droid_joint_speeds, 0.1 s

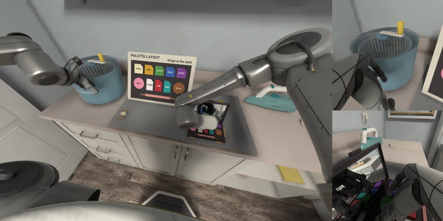R joints 101 27 -111 108 -108 100 22, 542 -129 32, 54 -8 -84, -1 -100 9, 10, tips 17 32 123, 18 70 124, 7 48 73, -11 45 64. L joints 48 114 -49 123 -111 52 -77, 518 452 191, 35 -29 -89, -64 -77 0, 24, tips 15 -22 122, 17 -79 124, 7 -47 80, -11 -44 72. Torso joints 725. Base. Head 11 47. Camera 133 18 524, 67 13 -73, 19 -98 0

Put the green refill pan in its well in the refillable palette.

[-0.03, -0.07, -0.02, -0.01, -0.02, 0.04, 0.07, 1.00, 0.000, 0.000, 0.000, 0.000, 0.000, 0.000, 0.000, 0.000, 0.000, 0.000, 0.000, 0.000, 0.00, 0.00, 0.00, 0.00, 0.00, 0.00, 0.00, 0.77, 0.000, 0.000, 0.000, 0.000, 0.000, 0.000, 0.000, 0.000, 0.000, 0.000, 0.000, 0.000, 0.000, 0.000, 0.000, 0.00, 0.00, 0.00]
